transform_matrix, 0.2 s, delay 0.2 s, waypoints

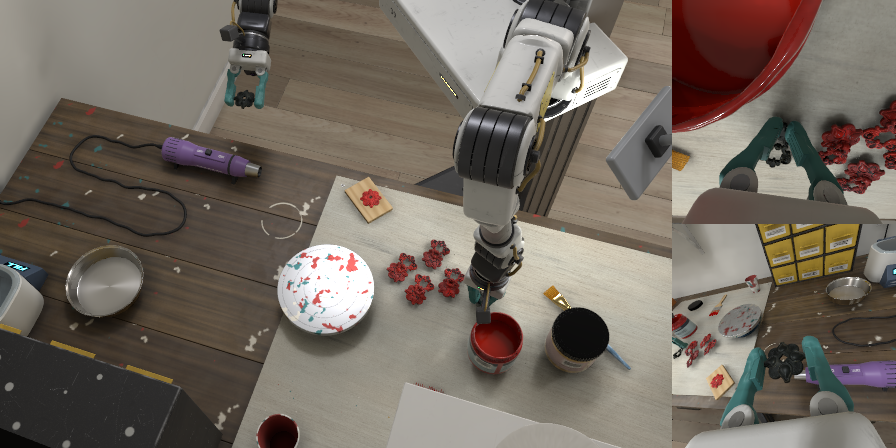R 460 -140 200, 53 76 -37, 82 -57 0, 40. L 224 355 13, 7 5 -100, 57 -82 0, 4. Camera 635 724 1256, -17 -45 -88, -89 45 -6
right matrix: 0.212 0.818 0.534 0.460 0.303 -0.575 0.760 -0.140 0.929 0.001 -0.370 0.200; gripper: 0.040
left matrix: 0.821 0.567 0.069 0.224 0.565 -0.824 0.048 0.355 0.084 0.000 -0.996 0.013; gripper: 0.004

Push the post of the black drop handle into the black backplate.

right matrix: 0.210 0.825 0.525 0.460 0.311 -0.565 0.764 -0.140 0.927 0.003 -0.375 0.200; gripper: 0.030
left matrix: 0.774 0.632 0.039 0.206 0.631 -0.775 0.027 0.339 0.047 0.004 -0.999 0.015; gripper: 0.002
